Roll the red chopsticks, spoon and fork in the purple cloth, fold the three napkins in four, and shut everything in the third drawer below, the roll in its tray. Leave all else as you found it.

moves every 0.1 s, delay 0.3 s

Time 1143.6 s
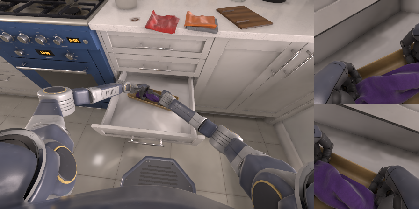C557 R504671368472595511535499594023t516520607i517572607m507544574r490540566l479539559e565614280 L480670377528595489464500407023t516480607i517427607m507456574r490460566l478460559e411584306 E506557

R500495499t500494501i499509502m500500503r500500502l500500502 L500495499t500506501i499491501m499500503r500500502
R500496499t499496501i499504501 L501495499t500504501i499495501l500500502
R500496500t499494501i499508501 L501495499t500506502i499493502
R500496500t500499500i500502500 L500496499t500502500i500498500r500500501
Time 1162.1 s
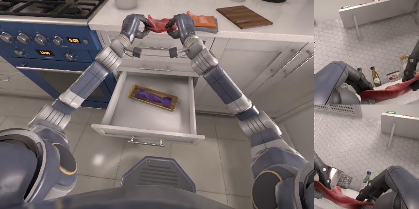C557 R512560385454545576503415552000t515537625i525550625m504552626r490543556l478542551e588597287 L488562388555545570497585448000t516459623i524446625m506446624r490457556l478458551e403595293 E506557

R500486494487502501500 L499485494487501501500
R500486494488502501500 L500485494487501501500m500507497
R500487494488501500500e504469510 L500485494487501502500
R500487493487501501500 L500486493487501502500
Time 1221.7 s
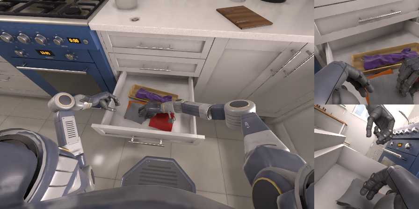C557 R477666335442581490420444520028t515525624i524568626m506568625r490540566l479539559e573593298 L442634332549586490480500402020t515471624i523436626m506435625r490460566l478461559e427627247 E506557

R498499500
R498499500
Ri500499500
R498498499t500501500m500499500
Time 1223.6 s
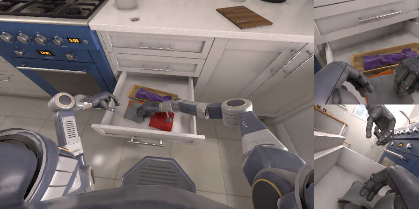C557 R474665335442580489419444520020t515530624i524565625m506565625r490540566l479539560e571593299 L442634332549586490480500402020t515471624i523436626m506435625r490460566l478461559e427627247 E506557

Rt500500501i500499500r500500501l500500501
R500498499t500504499i500498500m500498500r500501500l501500500
R499498499t500501500i500497500r500500501l500500501
Rt500504499i500499500r500500499l500500499
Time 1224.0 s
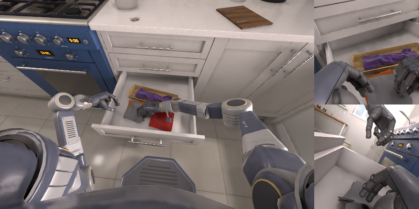C557 R474665335442580489419444520016t515532624i524563625m506563625r490540566l479539559e571593299 L442634332549586490480500402020t515471624i523436626m506435625r490460566l478461559e427627247 E506557

Rt500499500i500499500r500499500l500500501
R501499499t500504499i500498500m500498500r500500499l500500499
Rt501510497i499495499m500495498r500500498l500500498
Rt501516495i499493498m499493497r500500497l501500497
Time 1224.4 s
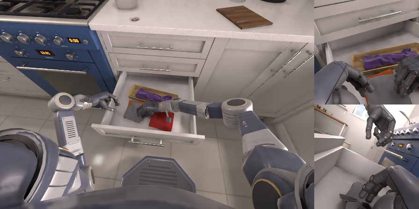C557 R474665335442580489419444520012t515535624i524561625m506561625r490540566l479539559e571592299 L442634332549586490480500402020t515471624i523436626m506435625r490460566l478461559e427627247 E506557

Rm499493497r500500497l501501497
Ri499495498r500500497
R501500499r500500497l501500498
R502500499t501509496r500500497l500500498
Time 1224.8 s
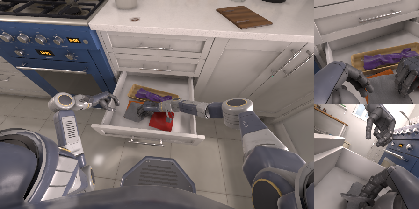C557 R474665335442580489419444520000t516542622i523557624m506557623r490540563l479539557e571592299 L442634332549586490480500402020t515471624i523436626m506435625r490460566l478461559e427627247 E506557

Rm500495498r500500497l500500498
Rr500501497l500500498
R501499499l500501498
Rl500501498
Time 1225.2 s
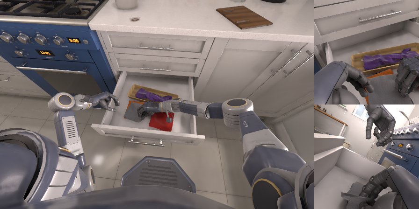C557 R474665335442580489419444520000t516542622i523558624m505557623r490540560l479540554e571592299 L442634332549586490480500402020t515471624i523436626m506435625r490460566l478461559e427627247 E506557

R502500499r499501499
Rl500501499
Rr500501499
Rr500501499
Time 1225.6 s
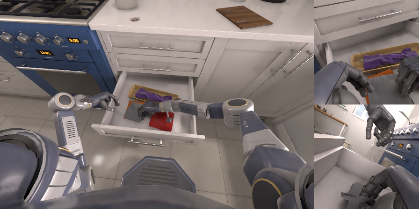C557 R474665334442580489419444520000t516542622i523558624m506556623r490541557l478541552e571592299 L442634332549586490480500402020t515471624i523436626m506435625r490460566l478461559e427627247 E506557

Rr500502499
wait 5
R501499500501500500500
hold
R502499501500499501500
R503499501500498501500
R503499501
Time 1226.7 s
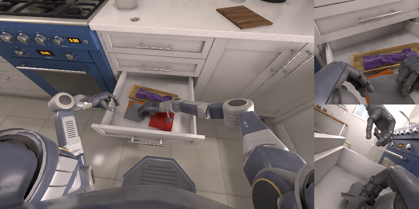C557 R475665334442581489419444519000t516542622i523558624m506556623r490543556l478542551e572593299 L442634332549586490480500402020t515471624i523436626m506435625r490460566l478461559e427627247 E506557

R503499501501498500500
R504499502501497501500
R504499502
R503499501500498501500
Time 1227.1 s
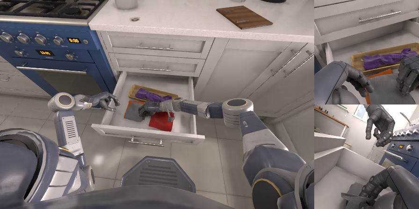C557 R476665335441580488419443518000t516542622i523558624m506556623r490543556l478542551e571592299 L442634332549586490480500402020t515471624i523436626m506435625r490460566l478461559e427627247 E506557

R503499501500498500500
R503499502500498500500
R504500502500498501500
R504500502500498501500
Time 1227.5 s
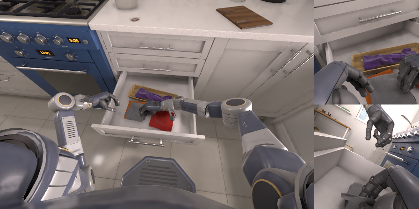C557 R477665336441579487420442514000t516542622i523558624m506556623r490543556l478542551e570592299 L442634332549586490480500402020t515471624i523436626m506435625r490460566l478461559e427627247 E506557

R504501501500498500500
R504501501500498500500
R504501502500497501500
R504500502
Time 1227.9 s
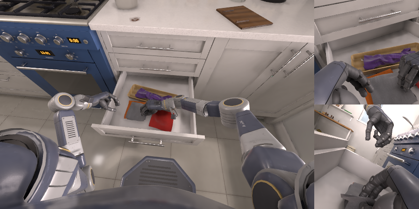C557 R479665337441579485420442512000t516542622i523558624m506556623r490543556l478542551e568592300 L442634332549586490480500402020t515471624i523436626m506435625r490460566l478461559e427627247 E506557

R503500501500498500500
R503500501
R502500500501499500500
hold
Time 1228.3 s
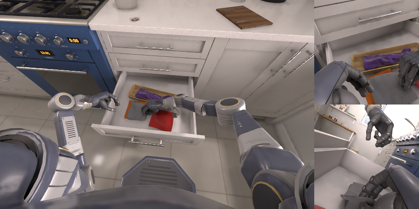C557 R480665338441579483420441509000t516542622i523558624m506556623r490543556l478542551e565593300 L442634332549586490480500402020t515471624i523436626m506435625r490460566l478461559e427627247 E506557

hold
hold
hold
R500499500t501509497
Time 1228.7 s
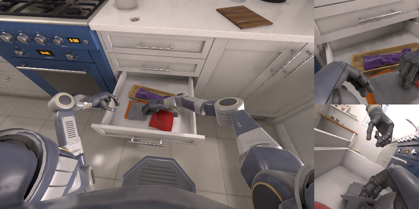C557 R481666338441579482419441508000t516542622i523558624m506556623r490543556l478542551e565593300 L442634332549586490480500402020t515471624i523436626m506435625r490460566l478461559e427627247 E506557

hold
R500499500499500501500
R500498499t500505498i500496499m500498499r500499502l500500501
R500498499t500496501i501501500m501502501r500499504l501498505
Rt499491502i501503501m501505502r500497507
R501498500t499489502i500505501m500506501r500498507l501498506
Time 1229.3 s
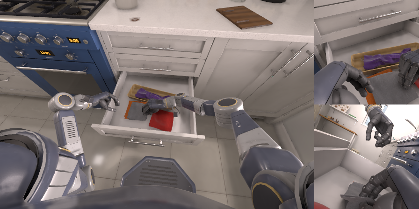C557 R481665338440578482420441508000t516542622i523558624m506557624r490543556l478542551e564593300 L442634332549586490480500402020t515471624i523436626m506435625r490460566l478461559e427627247 E506557

Ri500504501m500504501r500499505
R502498499t500495501i500503500m500503500r500500502
R503498499i500502500r500500502l500500501
R504498499t500498500i500503500m500502500l500500501
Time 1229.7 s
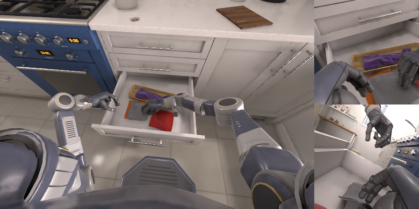C557 R481665339440578482420441508015t515532624i523562625m506562625r490540564l479539558e564593300 L442634332549586490480500402020t515471624i523436626m506435625r490460566l478461559e427627247 E506557

R503498499i500502500r500500501
R503498499t500498500m500502500
R503498499
R503498499500500499500i500501500
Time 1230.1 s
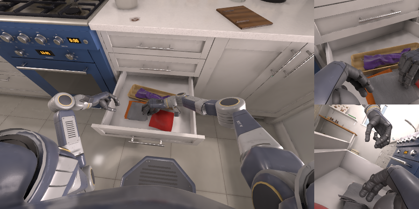C557 R482664338440578482420441508020t515529624i524564625m506564625r490540566l479539559e566593300 L442634332549586490480500402020t515471624i523436626m506435625r490460566l478461559e427627247 E506557

R503496499500501498500
R504494499499502497500
R504493499499503496500
R503493498500503496500
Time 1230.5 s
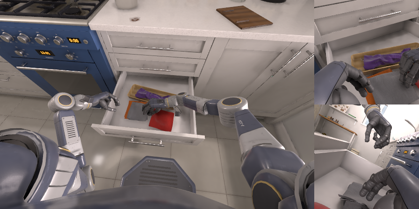C557 R483664338441579482419442508023t515528624i524565625m506566625r490540566l479539560e567592300 L442634332549586490480500402020t515471624i523436626m506435625r490460566l478461559e427627247 E506557

R503493499500503496500
R504493499499503496500
R505491498498504496500
R505489497498505496500
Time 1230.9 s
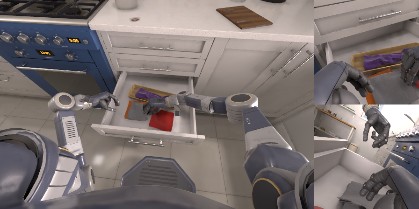C557 R484661338445582483417446512023t515528624i524566625m506566625r490540566l479539560e573588301 L442634332549586490480500402020t515471624i523436626m506435625r490460566l478461559e427627247 E506557

R505487497497506497500
R505487496496506497500
R505488496497505497500
R505489497497505498500e509485501
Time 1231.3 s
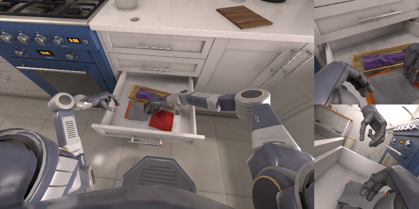C557 R486657338449585484414452520023t515528624i524566625m506566625r490540566l479539560e579583301 L442634332549586490480500402020t515471624i523436626m506435625r490460566l478461559e427627247 E506557

R504491498498504499500
R502494498499503499500
hold
R501499499
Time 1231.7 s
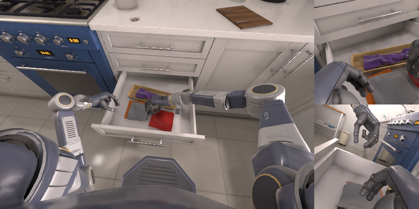C557 R489653336451586484415456529023t515528624i524566625m506566625r490540566l479539560e584576301 L442634332549586490480500402020t515471624i523436626m506435625r490460566l478461559e427627247 E506557

hold
hold
hold
R498500499500500498500
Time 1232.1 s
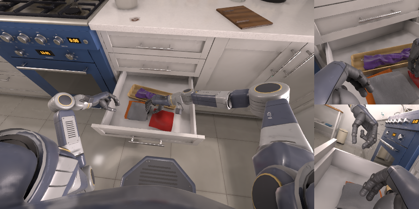C557 R489652336451586485415457531023t515528624i524566625m506566625r490540566l479539560e586574301 L442634332549586490480500402020t515471624i523436626m506435625r490460566l478461559e427627247 E506557

R496501499500500495500
R494502499501499491500
R492502498502499487500
R490503498503499485500
R489504498503499484500
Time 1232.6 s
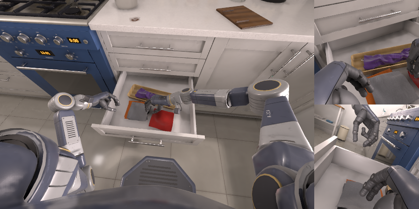C557 R488653336458589485412463530023t515528624i524566625m506566625r490540566l479539560e583570304 L442634332549586490480500402020t515471624i523436626m506435625r490460566l478461559e427627247 E506557

R489505498502499484500
R489504498502499484500
R489504498503500484500
R489504499503500485500
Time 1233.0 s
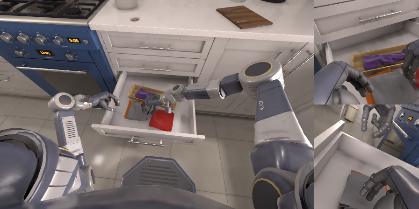C557 R485655336477597487406481528023t515528624i524566625m506566625r490540566l479539560e573561309 L442634332549586490480500402020t515471624i523436626m506435625r490460566l478461559e427627247 E506557

R491505499502499487500e459486500
R494505499502499489500e475496499
R498507499502500493500e487501499
R499507499e493505500
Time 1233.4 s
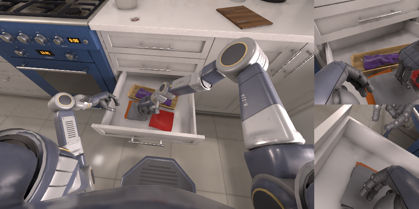C557 R480657335502600490404505527023t515528624i524566625m506566625r490540566l479539560e549547312 L442634332549586490480500402020t515471624i523436626m506435625r490460566l478461559e428627247 E506557

R501508499500500499500e500510501
R502508499
R502509498
R502508498
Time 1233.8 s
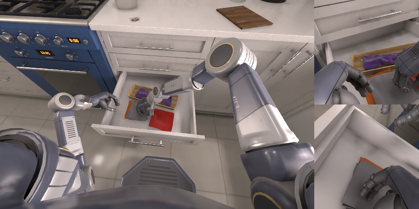C557 R480661335509599492404511526023t515528624i524566625m506566625r490540566l479539560e545548312 L442635332549586490480500402020t515471624i523436626m506435625r490460566l478461559e428627247 E506557

R502508499e505512501
R502506500e507512501
R502505499e504507500
R503503499
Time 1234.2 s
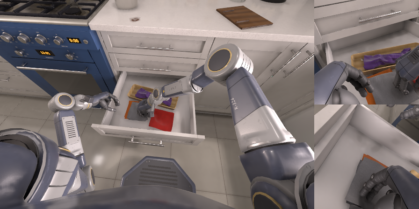C557 R481664335509599492404511526023t515528624i524566625m506566625r490540566l479539560e546551312 L442635332549586490480500402020t515471624i523436626m506435625r490460566l478461559e428627247 E506557

R503501499
R504501499
R504501498
R503501498
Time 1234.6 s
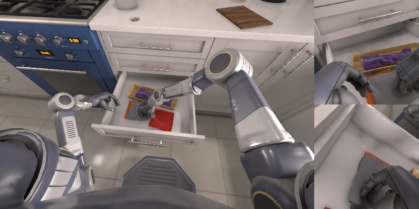C557 R482666335509599492404511527023t515528624i524566625m506566625r490540566l479539560e548554312 L442634332549586490480500402020t515471624i523436626m506435625r490460566l478461559e428627247 E506557

R503501499
R503501499
R503501499
hold
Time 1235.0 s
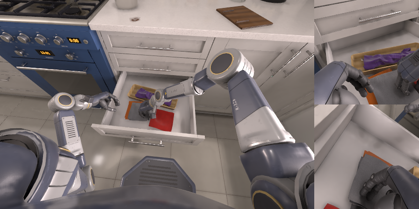C557 R483667335509599492404511527023t515528624i524566625m506566625r490540566l479539560e549555312 L442634332549586490480500402020t515471624i523436626m506435625r490460566l478461559e428627247 E506557

hold
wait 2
R501498499
R501496499
R501493500500501501500
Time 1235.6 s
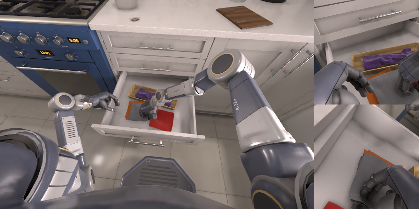C557 R483667334509599492404511527023t515528624i524566625m506566625r490540566l479539560e550555312 L442634332549586490480500402020t515471624i523436626m506435625r490460566l478461559e428627247 E506557

R501491500500501502500
R501490499500501502500
R501489499500501502500
R503488498500502503500
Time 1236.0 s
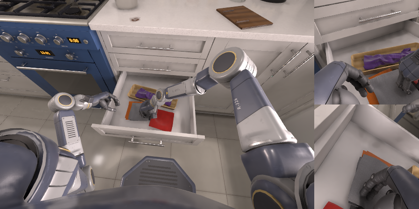C557 R484666335508599492404510527023t515528624i524566625m506566625r490540566l479539560e550554312 L442634332549586490480500402020t515471624i523436626m506435625r490460566l478461559e428627247 E506557

R505486498499503504500
R509482496499505505500
R512479494498507507500
R515477492498509509500
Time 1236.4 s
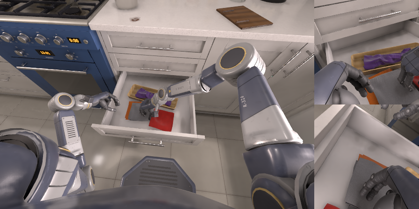C557 R484661334504600491405506530023t515528624i524566625m506566625r490540566l479539560e554551312 L442634332549586490480500402020t515471624i523436626m506435625r490460566l478461559e428627247 E506557

R517477491497509510500
R517476491497509510500
R516476491497510510500
R516477491498510509500
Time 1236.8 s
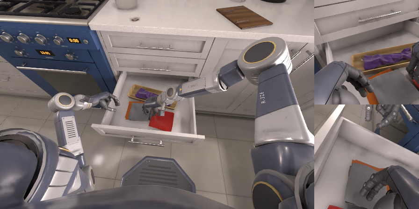C557 R489652331492599489408497540023t515528624i524566625m506566625r490540566l479539560e566547311 L442634332549586490480500402020t515471624i523436626m506435625r490460566l478461559e428627247 E506557

R514479492498508508500
R510484494498506506500
R507490496498504504500
R504495498499502502500 L500500499
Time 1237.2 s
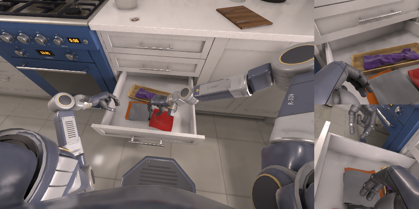C557 R495642328476596488416486553023t515528624i524566625m506566625r490540566l479539560e584546304 L442634332549586490480500402020t515471624i523436626m506435625r490460566l478461559e427627247 E506557

hold
R500500499
hold
hold
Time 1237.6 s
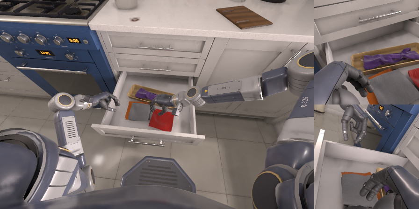C557 R498638327470595487420483558023t515528624i524566625m506566625r490540566l479539560e592546300 L442635332549586490480500402020t515471624i523436626m506435625r490460566l478461559e427627247 E506557

hold
R502499495501501501500t500501500 L500498499t500502500i500497500m500498500
R505499490501503501500t501505499i500498500m500498500r500500499 L500496499501500500500t500504500i500496500m500496500
R509500483501506501500t500503500i500497500m500497500r499500500 L500492498502500500500t500504500i500496500m500496500
R512500478501508502500t500504499i500498499m500498499r500500499 L500490498503500500500t500504500i500497500m500497500
R514499473502509503500t501508498i499496499m500496499r500501498l500500498 L499489498503500501500t500504500i500496500m500496500
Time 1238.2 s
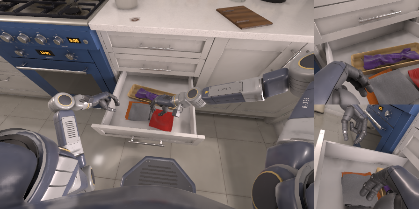C557 R498638325470595488421482559022t515528624i524566625m506566625r490540566l479539560e593547300 L442634332549586490480500402023t515472624i523434625m506434625r490460566l478461559e428627247 E506557

R515499471502510503500t500499500i500500501m500500501r501500500l501500500e523511481 L499489497503500501500
R516499471502510502500t500502500i500499500m500499500l501500500e522513479 L499488497503500500500t500504500i500496500m500495500
R516499471502510502500t499498501i501499500m500498500r500500501l500500501e523516477 L499488498503500500500t500504500i500497500
R515500470501510502500t500502501i500495500m500495500e522519474 L499488498503500500500t500505500i500495500m500496500
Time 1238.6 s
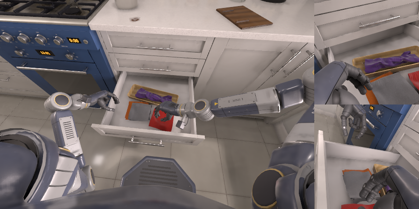C557 R503638316465594494429478567012t516535623i523562625m506562624r490541565l479539559e601549294 L442630332549587494480504402033t515477624i523430626m506429625r490460566l478461559e427627247 E506557

R515500470501510503500t500499500i500499500m500499500e522522469 L499488497503500500500m500497500
R515500471502510503500t501507498i499496499m500497499r500500499l500500499e522523465 L499488497503500500500t500505500i500495500m500496500
R515501471502510502500t500501500i500499500m500499500r500500501l501500500e522527457 L499489497503500500500
R513502475501508501500t500504500i500498500m500497500r500500499l500500499e523539433 L499490498503500500500t500505500i500495500m500495500
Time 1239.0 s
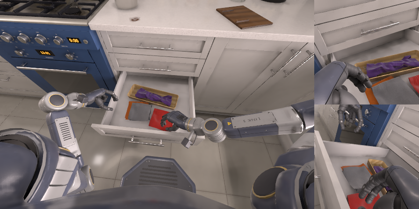C557 R510637303462592502442474577010t515534624i524560625m506559625r490540566l479539559e611556283 L441625331549587498480508402042t515482624i523425626m506425625r490460566l478461559e427627247 E506557

R508502484500505501500t499498502r500500501l500500501e516545421 L499491498503500500500
R503500493500502501500t500502500e505536435 L500493498
Rt501508497i499495499m500496498r500500498l500501499e499517468 L500496499
Rt500503499i501500500m500499500r499500500l501500500
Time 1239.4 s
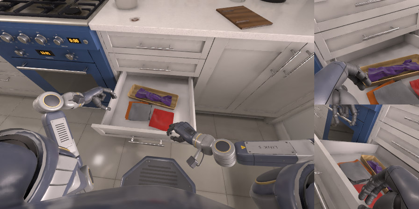C557 R515638293460591510453470583005t515538624i523558625m506557625r490540565l479539559e621570262 L441621331548587501480513403052t514487624i523419626m506420626r490460566l478461559e426626246 E506557

Rt500507498i500498499m500498499r500500498l501500499
R500500499t501510496i499496498m499496498r500500497l500500497
Rt500498502i500498501m500498501r500500501l500500501
R501501498498501500500t499497503
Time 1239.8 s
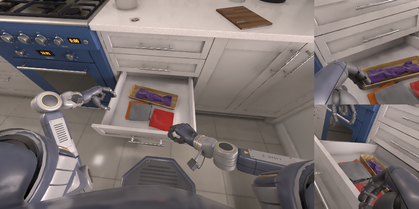C557 R516638292459591510454470584000t516542623i523555625m506555624r490540565l479539559e622580244 L441619331548587502480514403055t514488624i523418626m506418626r490460566l478461559e425626247 E506557

R502503496496503499500t500498502i501498501m500498502
R503505494493505497500i500499500m500500501
R504506492490506496500t501507498i499496499m500497499r500500499l500500499
R505507492489506497500t501513495i498494497m500494496r500500497l500500497
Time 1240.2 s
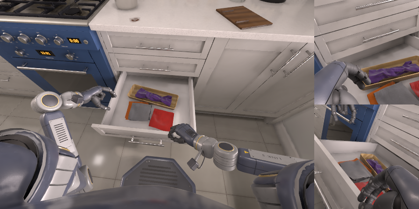C557 R516638292460591509455472585000t515542625i524554625m506553625r490540566l479539560e622579245 L441619331548587502480514403055t514488624i523418626m506418626r490460566l478461559e425626247 E506557

R504509492490505497500t502517493i498492497m499492495l501500497e499494519
R503510494492503498500t500507497i499496498m499496498r500500497l501501497e498497514
R502511497496502499500t500502500i500498500m500499500r500500497l501501497e498505501
R501511498498501499500r500500497e498517481
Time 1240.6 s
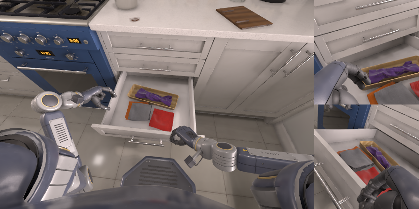C557 R518641288464593499462487591000t515544624i523552625m506551625r490540564l478539558e622578250 L441619331548587502480514403055t514488624i523418626m506418626r490460566l478461559e425626247 E506557

R500510499r500501498l500501498e496525467
R500507500m500498499l500500499e494523467
R500504500e495516476
Rl500500501
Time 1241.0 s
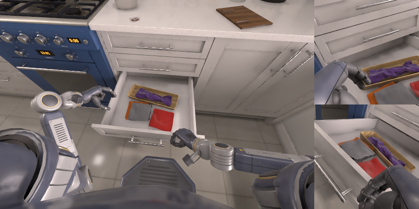C557 R519646287466594494464493593000t515543624i524552626m506552625r490540560l479540555e621580250 L441619331549587502480514403055t514488624i523418626m506418626r490460566l478461559e425626247 E506557

hold
hold
R500500500
R500501501
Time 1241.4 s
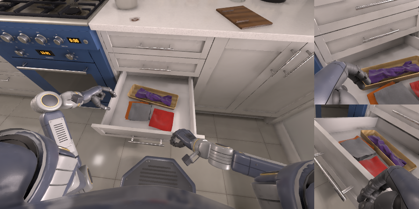C557 R519648287466594494464493593000t515543625i524552626m506552625r490541560l478540554e619587239 L441619331549587502480514403055t514488624i523418626m506418626r490460566l478461559e425626247 E506557

R500501503
R500501504
R500502505t500504498
R501503507r500500501
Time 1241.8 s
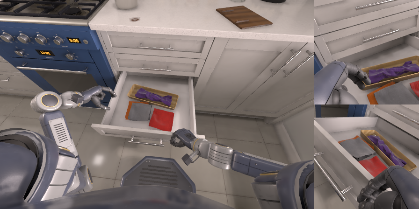C557 R519648288466594494464493593000t515543625i524552626m506552625r490541560l478541555e619587240 L441619331548587502480514403055t514488624i523418626m506418626r490460566l478461559e425626247 E506557

R501504508500500500500t500505498
R501505509t500504498
R502506509500501500500
R502505510
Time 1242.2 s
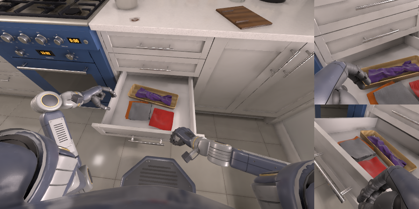C557 R519648290466594494464492593000t516542624i524552625m506549624r490541560l478541555e619588242 L441619331548587502480514403055t514488624i523418626m506418626r490460566l478461559e425626247 E506557

R503505512501502500500
R503504514502502500500
R503504516502503500500m499501501
R503503518502503500500
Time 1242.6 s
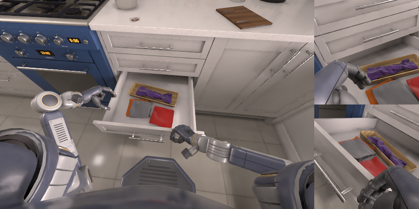C557 R519649294465594495464491593000t516542624i524552625m506549624r490541561l478541555e618588243 L441619331549587502480514403055t514488624i523418626m506418626r490460566l478461559e425626247 E506557

R504503518502503500500
R505503518503504500500m500501500
R504502518503504500500
R504501519504504500500
